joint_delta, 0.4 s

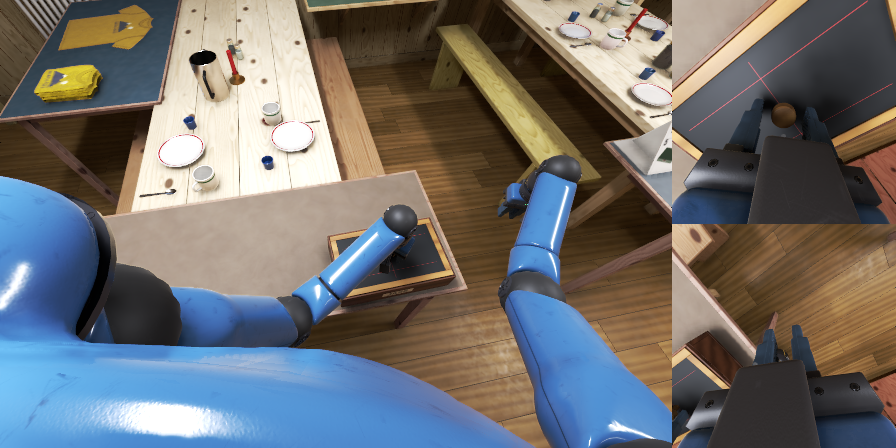R joints 11 40 59 3 -90 -16, 688 -327 161, 17 1 -98, 8 -100 0, 22. L joints -32 15 90 -3 -97 16, 487 -27 103, 14 -3 -99, -27 -96 0, 52. Torso joints 723. Base. Camera 95 20 867, 49 15 -86, 29 -96 0

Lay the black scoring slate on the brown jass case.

R500500501500499500500 L501503524500472498500 B500500500
